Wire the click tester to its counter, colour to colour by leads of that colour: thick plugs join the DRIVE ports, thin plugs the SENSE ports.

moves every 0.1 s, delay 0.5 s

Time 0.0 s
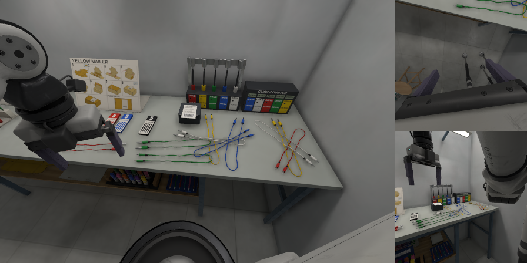C544 R444570303500600500595500530110e420540220 E482545

hold
B503500496
B511500484
B522500468
B532499454
B540499443
B545499436
B547498432
B546498433
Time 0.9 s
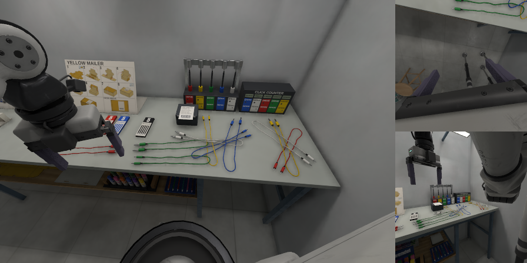C544 R444570303500600500595500530110e421540217 E482545

B542498439
B536499448
B527499459
B517500474
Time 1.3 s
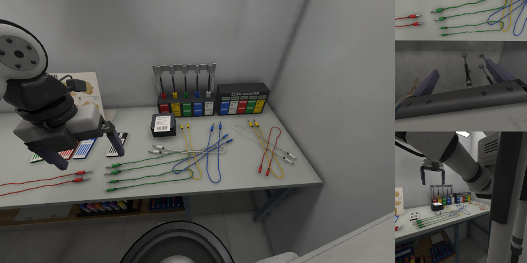C544 R444570303500600500595500530110e421540215 E482545

B507500489
hold
hold
hold
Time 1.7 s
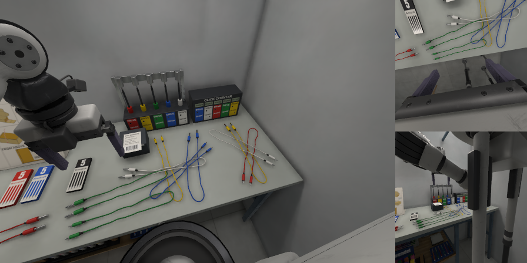C544 R444570303500600499595500530110e421540220 E482545

hold
hold
hold
E509503
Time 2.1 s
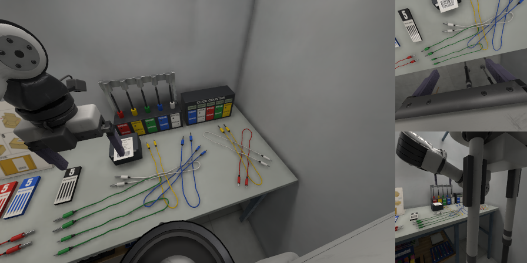C544 R444570303500600500595500530110e420540220 E482545

E531513
E559524
E578532
E575530
E551521
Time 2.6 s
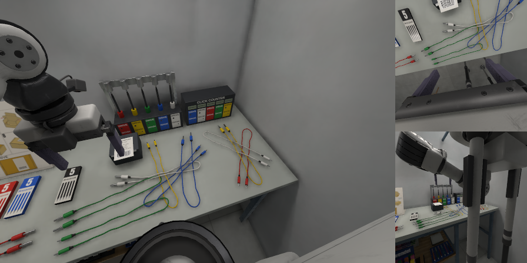C544 R444570303500600500596500529110e420540221 E482545

hold
hold
hold
hold
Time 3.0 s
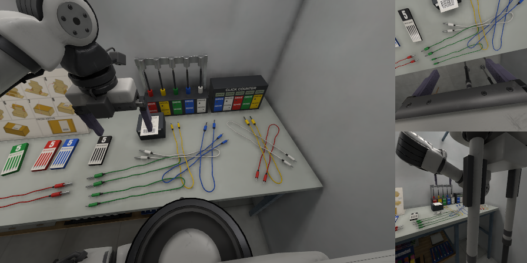C550 R466568319500600500600500502110e420538246 E498552

hold
hold
R508506504502503500460
R518513509504506500460
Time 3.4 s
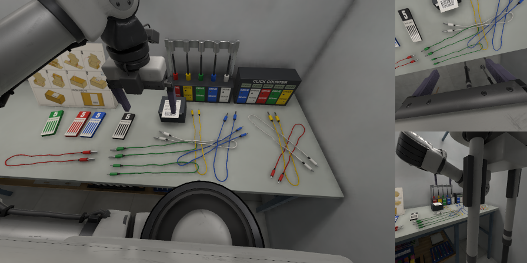C553 R474567323500600500600500493110e422538254 E504554

R528521514505509499460
R535526518506511499460e499507527
R538528520508513498460e502507530
R540529520508513498460
R541529520508513497460
R541529520508514497461
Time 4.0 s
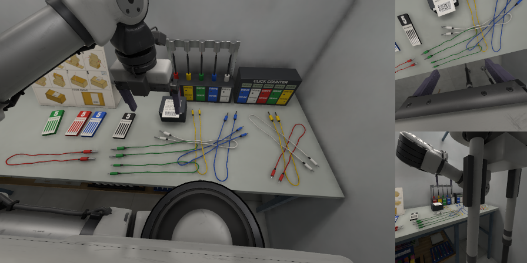C553 R481573326501600504599500485086e421540260 E504554

R541529520508514496500
R541529519507513496500
R542528519507513495500
R542528520508514495500
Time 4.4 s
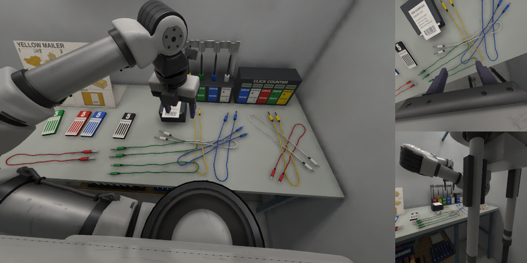C553 R499585335505599515594500466045e423543274 E504554

R542529520507514495500
R542529519507513495500
R542528519507513494500
R541527519506513494500
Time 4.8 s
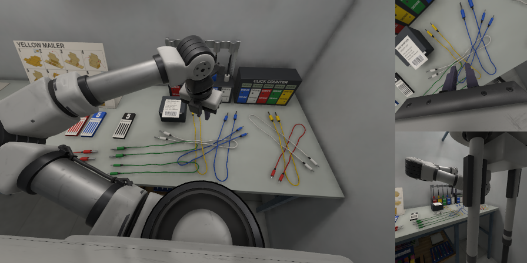C553 R517598343514596523585500448020e427550290 E504554

R540527519506512494500
R537525517505512494500
R528519513504509495500
R518512509503505497500
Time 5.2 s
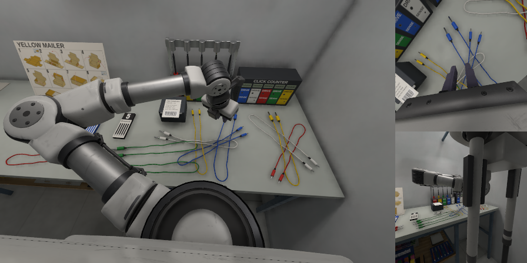C553 R533610350525593528574500433020e433559305 E504554

R508506506502503498500
R503502503
hold
hold
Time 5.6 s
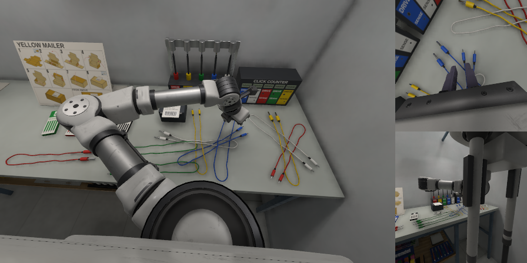C553 R550621358538588529561500421020e441569315 E504554

R500500500
hold
hold
R501508501
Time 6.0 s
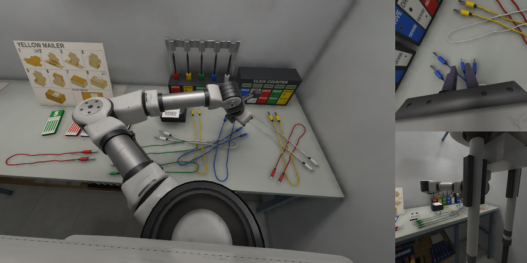C553 R553624359541586529558500418020e442570316 E504554

R503517502
R504523502500499500500
R503525502
R502524502
R501522501
R501517500
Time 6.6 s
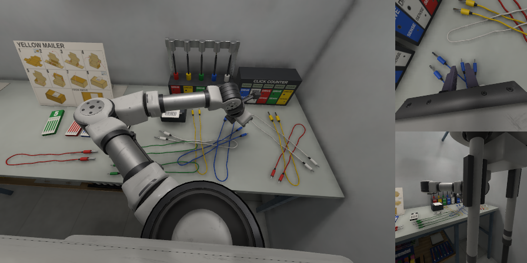C553 R554627360541587529558500418020e443572317 E504554

R500512500
R500506500
hold
R500505500499500500480
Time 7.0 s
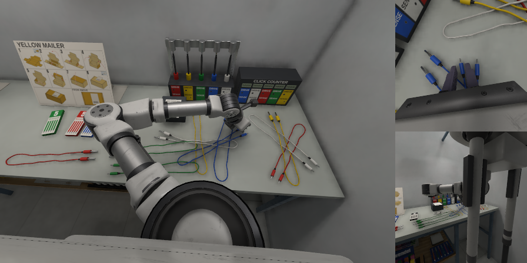C553 R555639361540587529558500419020e444578318 E504554

hold
hold
hold
hold
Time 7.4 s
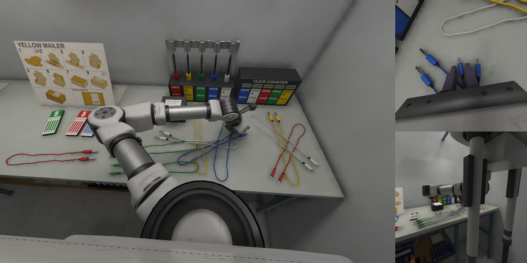C553 R555640361541586530558501419020e444579318 E504554

hold
hold
hold
R502495497
R501483497
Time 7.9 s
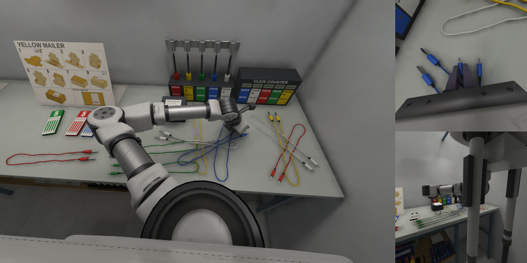C553 R555640361541586530559501419010e444579318 E504554

R499466501500499501500
R496457503500497501500
R491460509500492500500e498479497
R485469515500486499500e497485495
R482480518500483500500e496491496
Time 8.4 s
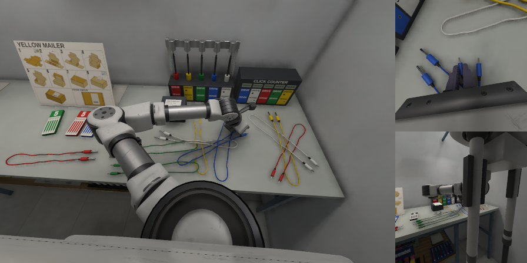C553 R555637360541586529558500419010e444577318 E504554

R481489519500483500500e496492496
R481496519500482500500e497493497
R480500519500482500500e498497498
R480500519500482500500
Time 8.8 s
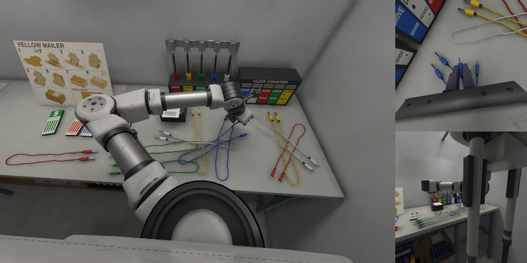C553 R552621363538587533565500424010e443567317 E504554

R481501518500482500500
R481502519500483500500
R481505520500483500500
R480511521500482500500
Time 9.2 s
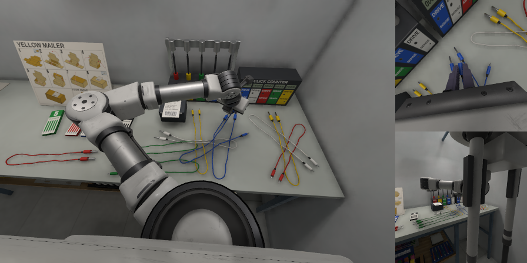C553 R543617372526586543585500447010e442565316 E504554

R482516522500483500500
R486524521500487500500
R491528519501491500500
R496524513
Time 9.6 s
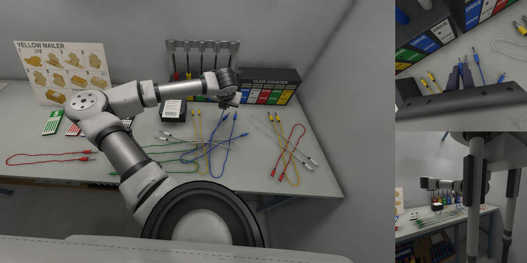C553 R535618380516586548595500468010e442565316 E504554

R499517507500499500500
R500510503
R500506501
hold
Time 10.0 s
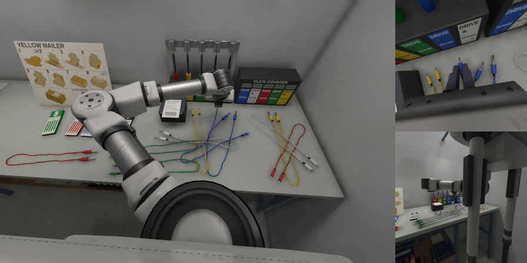C553 R528626389505586550600500490010e444569319 E504554

hold
hold
R500500501
hold
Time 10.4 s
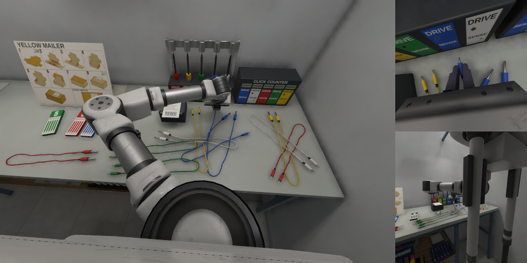C553 R527633392504586551600500493010e445572320 E504554

hold
hold
R499499505
R498498510
R498498511501499500500
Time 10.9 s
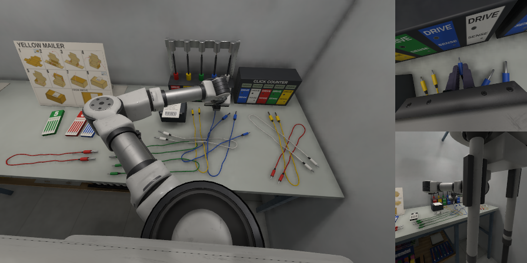C553 R527633392504586551600500492010e445572320 E504554

R499499508
R499500505
R499500503
hold
R500500501
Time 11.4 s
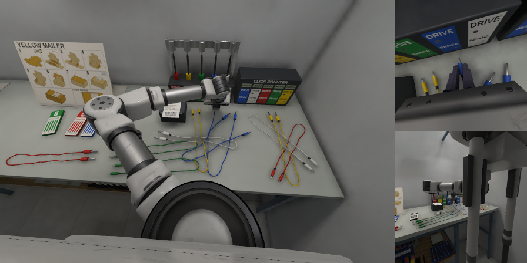C553 R527633395504586551600500493010e446571320 E504554

hold
hold
hold
R500499504e501504501
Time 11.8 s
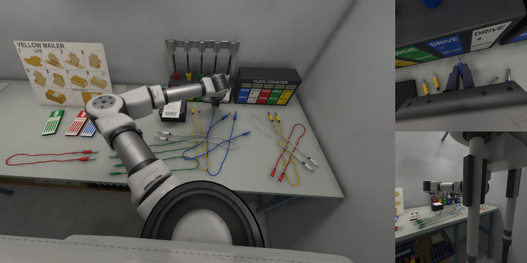C553 R526633397503586551600500493010e446571321 E504554

R501499508
R501500509
R500500508
R500500505
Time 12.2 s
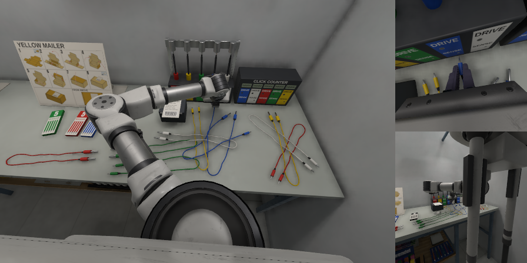C553 R526633397504586551600500493010e447571321 E504554

hold
hold
hold
R500499507501500500500
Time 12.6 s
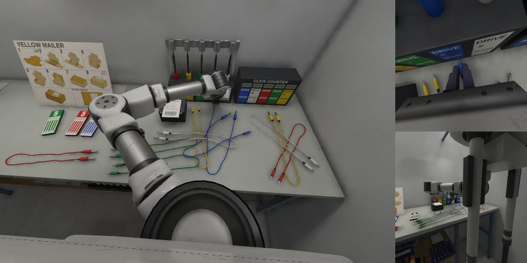C553 R527632400504586551600500493010e448572322 E504554

R500499512502500500500
R500499515503500500500
R500499515504500500500
R500499513
hold
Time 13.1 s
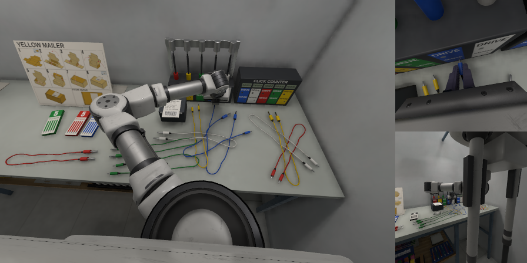C553 R527632401504586551600500493010e449572322 E504554

R500499512
hold
hold
R500499506502500500500
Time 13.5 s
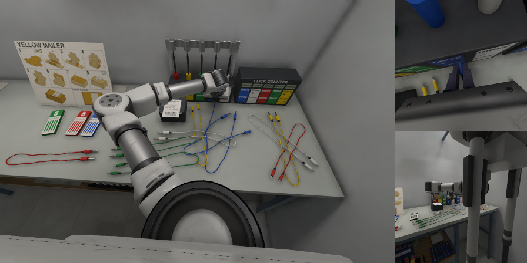C552 R527633404504586551600500493010e450572324 E504554

R500499500501500500500
R500500499
hold
R500499500500500500500
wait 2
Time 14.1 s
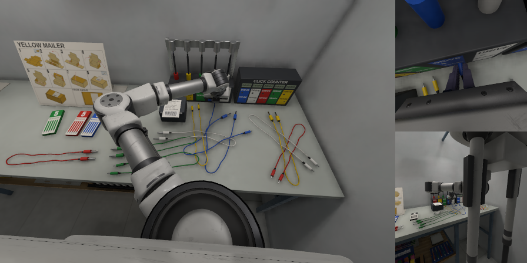C553 R527633403503586551600500493010e450572323 E504554

R500500499500500500510
R500500499500500500509
hold
hold
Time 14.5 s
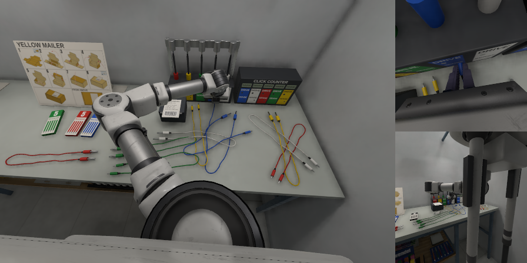C553 R527633403503586551600500493010e450572323 E504554

hold
hold
R500495497
R500488492
R504483483500504500500
